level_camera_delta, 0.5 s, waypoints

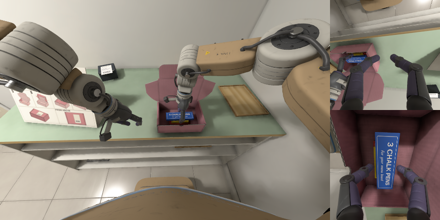R 80 470 344, 0 100 0, -4 0 100, 55, tips 0 -36 146, 0 36 146. L -129 372 232, 18 95 25, -98 15 11, 24, tips 0 21 146, 0 -20 147. Base. Head -2 51. Camera 523, 0 78 63, 100 0 0

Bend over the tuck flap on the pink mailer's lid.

R516419478503502515477t500513500i500488500 L511498507502496501501t500500500i500500500 B500500500
